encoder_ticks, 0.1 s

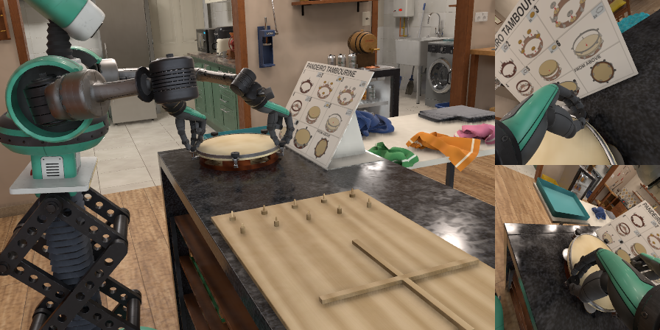R joints 104 27 -101 127 54 -61 68, 359 82 67, 4 2 -100, 72 69 4, 16, tips 15 31 124, 24 61 125, 6 64 125, -10 43 56, -22 42 51. L joints 93 14 -92 74 50 -81 84, 627 18 65, 4 1 -100, -94 -34 -4, 15, tips 15 -33 123, 24 -64 125, 6 -62 124, -10 -40 59, -21 -39 54. Torso joints 280. Base. Camera 258 -1365 444, 18 94 -30, 98 -20 -6
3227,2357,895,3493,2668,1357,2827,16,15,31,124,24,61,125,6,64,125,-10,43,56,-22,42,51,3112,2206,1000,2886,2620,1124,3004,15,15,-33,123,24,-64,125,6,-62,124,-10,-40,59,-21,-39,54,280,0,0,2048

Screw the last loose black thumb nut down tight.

3227,2358,895,3493,2668,1358,2826,1,16,45,120,23,55,123,6,57,122,-10,42,56,-22,42,51,3107,2258,1005,2933,2634,1213,2891,0,18,-61,111,22,-47,119,6,-50,119,-10,-41,57,-21,-40,52,281,0,0,2048
